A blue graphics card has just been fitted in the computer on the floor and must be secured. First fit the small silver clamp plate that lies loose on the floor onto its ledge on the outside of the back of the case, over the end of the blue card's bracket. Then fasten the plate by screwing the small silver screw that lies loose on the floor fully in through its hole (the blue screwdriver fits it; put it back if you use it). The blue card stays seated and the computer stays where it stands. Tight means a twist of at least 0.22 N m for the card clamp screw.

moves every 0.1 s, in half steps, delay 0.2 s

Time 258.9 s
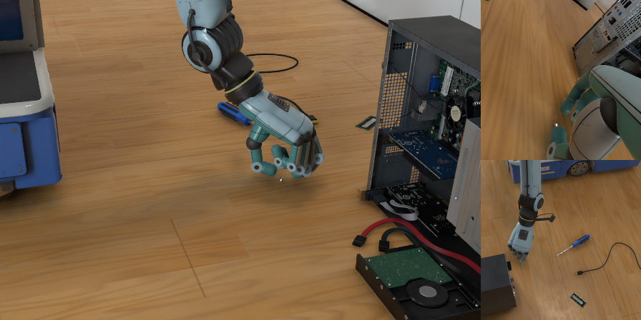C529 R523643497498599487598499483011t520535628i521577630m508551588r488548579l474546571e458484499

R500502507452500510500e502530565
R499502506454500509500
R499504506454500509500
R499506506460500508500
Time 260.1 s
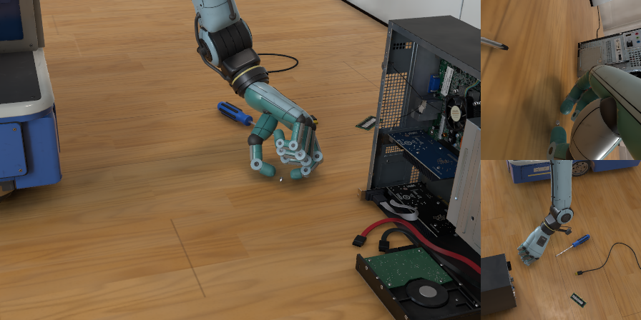C529 R522644497490581442599500483011t520535628i521577630m508551588r488548579l474546571e456496515

R498502499
hold
R498504499
R500504500
R500506500
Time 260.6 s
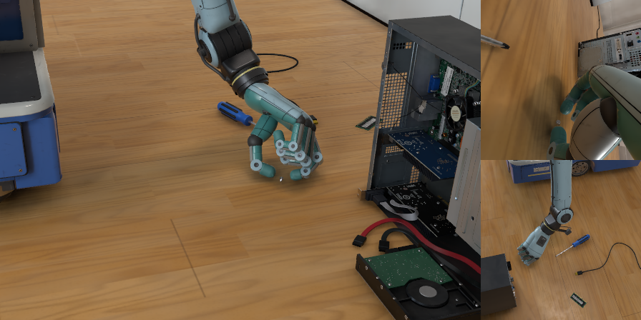C529 R522644497490581442599500483011t520535628i521577630m508551588r488548579l474546571e456496515

R500506500
R500500500
Rt501500500
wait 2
Rt501500500i500501500
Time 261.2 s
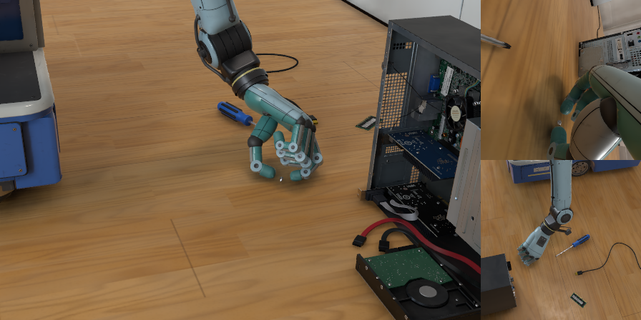C529 R522645497490581442599500483012t520535628i521577629m508551588r488548579l474546571e456497515

hold
Ri500500501
Rt500504500i500496500
Ri500495500
Rt500504500i501495500
Ri500495500
Ri500495500
Rt500501500i501495500
